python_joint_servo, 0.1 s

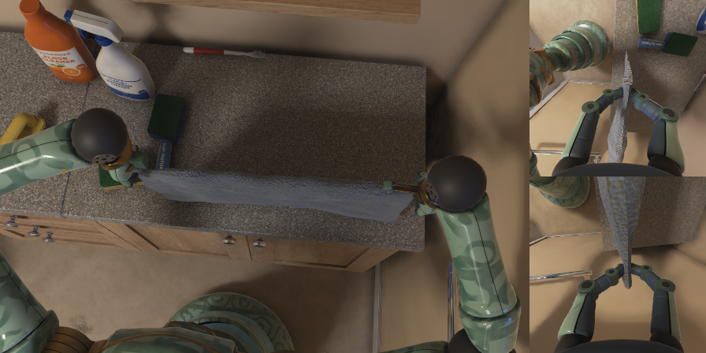R joints 142 73 -102 98 105 -113 26, 340 -341 298, 14 0 -99, 99 1 14, 0, tips 0 4 94, 0 14 95. L joints 130 37 -90 103 -57 104 71, 335 92 298, 0 0 -100, 100 1 0, 0, tips 0 15 95, 0 4 95. Torso joints 368. Camera 127 -135 1062, 28 3 -96, 10 -100 -1
right.servo_j([2.476, 1.277, -1.788, 1.711, 1.836, -1.973, 0.460])
right.gripper.move(0.000)
right.move_thumb(0.000, 0.004, 0.094)
right.move_index(0.000, 0.014, 0.095)
left.servo_j([2.268, 0.650, -1.568, 1.806, -0.995, 1.810, 1.241])
left.gripper.move(0.000)
left.move_thumb(0.000, 0.015, 0.095)
left.move_index(0.000, 0.004, 0.095)
torso.move(0.368)

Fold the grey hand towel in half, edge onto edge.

right.servo_j([2.475, 1.277, -1.788, 1.710, 1.835, -1.972, 0.459])
right.move_thumb(0.000, 0.028, 0.067)
right.move_index(0.000, -0.024, 0.060)
left.servo_j([2.267, 0.651, -1.569, 1.806, -0.997, 1.810, 1.241])
left.move_thumb(0.000, -0.016, 0.073)
left.move_index(0.000, 0.035, 0.048)
